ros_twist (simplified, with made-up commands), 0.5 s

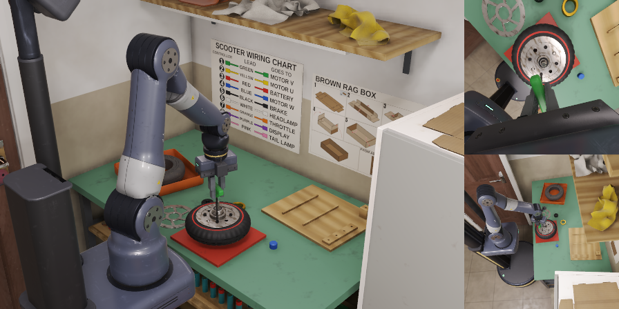R 391 74 188, 0 0 -100, 94 -33 0, 15. Base. Camera -595 -1011 1060, 62 64 -45, 72 -70 -1

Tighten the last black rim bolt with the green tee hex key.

twist: {linear: {x: 0.007, y: 0.001, z: -0.001}, angular: {x: 0.00, y: 0.00, z: 2.21}}
gripper: {position: 0.000}
cmd_vel: {linear: {x: 0.000, y: 0.000}, angular: {z: 0.000}}
